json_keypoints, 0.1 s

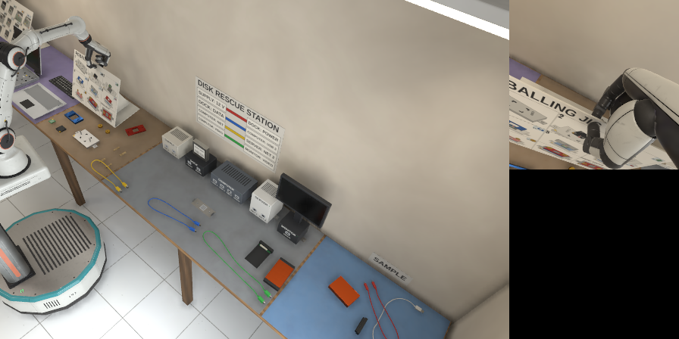R 683 312 303, -25 -1 -97, 97 1 -25, 0, tips 25 54 155, 27 73 156, 9 64 89, -14 61 79, -31 59 72. Base. Camera -26 -1554 1550, 52 44 -73, 72 -68 11
{"arm": {"points": [712.8, 312.8, 419.4, 673.1, 311.7, 305.7, 692.4, 312.0, 300.7], "thumb": [24.5, 54.3, 154.6], "index": [27.1, 72.7, 156.3], "middle": [9.2, 63.6, 88.8], "ring": [-14.0, 61.3, 79.3], "little": [-31.1, 59.2, 72.0]}, "base": [0.0, 0.0, 0.000]}

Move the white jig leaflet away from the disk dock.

{"arm": {"points": [716.0, 320.9, 402.0, 676.7, 320.8, 288.2, 696.1, 321.1, 283.2], "thumb": [29.4, 81.3, 137.5], "index": [32.2, 49.2, 138.3], "middle": [9.2, 63.7, 88.7], "ring": [-14.4, 60.9, 79.4], "little": [-30.4, 58.9, 72.6]}, "base": [0.0, 0.1, 0.000]}
